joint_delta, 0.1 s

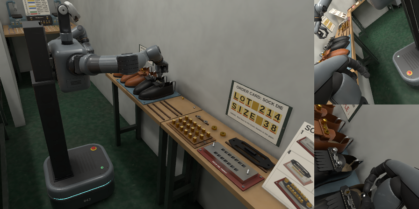R joints 84 83 -82 124 72 -45 30, 584 -160 903, 11 -8 -99, 79 61 3, 0, tips 17 33 108, 25 55 109, 6 44 65, -13 42 58. L joints -43 55 62 129 120 -104 -67, 250 440 876, 2 0 -100, -21 98 0, 45, tips 17 -4 124, 27 -88 125, 6 -44 75, -13 -40 66. Torso joints 509. Base. Camera -140 -1425 1485, 42 77 -48, 88 -47 3

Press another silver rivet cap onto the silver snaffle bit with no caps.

R492498496502483505512500t500503498i500496498m500500502r500499501 L500499499500499500500499t500500500i500500500m500500500r500500500 B500500500
